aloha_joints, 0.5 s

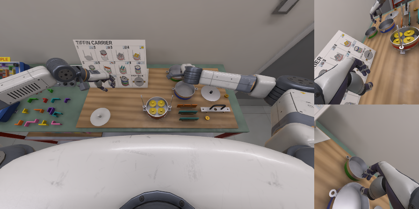R joints 66 43 -90 111 18 -75 79, 579 -169 123, 20 -13 -97, 98 -1 20, 28, tips 15 26 124, 24 69 126, 6 69 126, -10 40 66, -22 39 60. L joints 58 77 -73 119 80 -44 -4, 467 272 163, 0 0 -100, -71 70 0, 26, tips 15 -27 124, 24 -67 125, 6 -67 125, -10 -40 66, -21 -39 59. Torso joints 807. Base. Head 0 63. Camera 113 0 648, 45 0 -89, 0 -100 0
[1.014, 1.340, -1.269, 2.069, 1.394, -0.772, -0.070, 0.27, 0.015, -0.027, 0.124, 0.024, -0.067, 0.125, 0.006, -0.067, 0.125, -0.010, -0.040, 0.066, -0.021, -0.039, 0.059, 1.149, 0.757, -1.566, 1.933, 0.312, -1.310, 1.378, 0.29, 0.015, 0.026, 0.124, 0.024, 0.069, 0.126, 0.006, 0.069, 0.126, -0.010, 0.040, 0.066, -0.022, 0.039, 0.060, 0.807, 0.000, 0.000, 0.000, 0.001, 1.101]

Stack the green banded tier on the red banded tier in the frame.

[1.013, 1.340, -1.270, 2.069, 1.395, -0.771, -0.071, 0.27, 0.014, -0.027, 0.124, 0.024, -0.067, 0.125, 0.006, -0.067, 0.125, -0.010, -0.040, 0.066, -0.021, -0.039, 0.059, 1.079, 0.507, -1.530, 1.717, 0.175, -1.599, 1.691, 0.29, 0.015, 0.026, 0.125, 0.024, 0.069, 0.126, 0.006, 0.069, 0.126, -0.010, 0.040, 0.066, -0.021, 0.039, 0.060, 0.807, 0.000, 0.000, 0.000, 0.002, 1.100]
